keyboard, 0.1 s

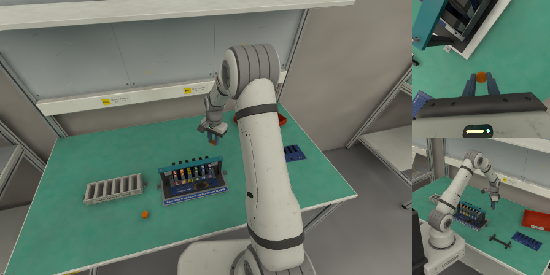R 34 674 608, 0 100 -2, -84 1 54, 23. Base. Camera 775, 0 73 68, 100 0 0

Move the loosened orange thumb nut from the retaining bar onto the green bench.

> a1 f19 w4 e1 x23
